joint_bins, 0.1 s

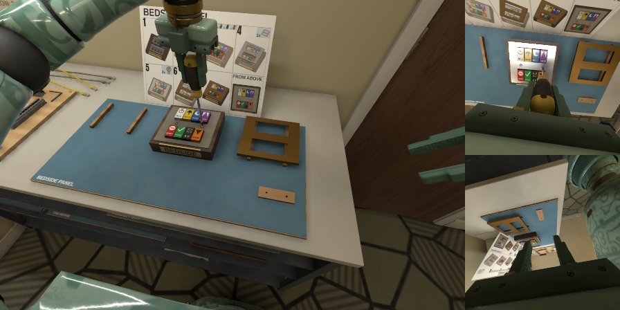R joints 49 69 -22 120 -93 101 104, 398 -236 221, 0 71 -71, -100 -1 -1, 44. L joints 99 31 -73 80 140 -139 -85, 561 192 210, -1 1 -100, -13 -99 -1, 33. Torso joints 295. Base. Head 12 52. Camera 157 15 473, 60 13 -79, 21 -98 0

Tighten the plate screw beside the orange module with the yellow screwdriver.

128 128 128 128 128 128 128 101 134 130 118 128 127 140 162 46 128 128 128 128 128 128
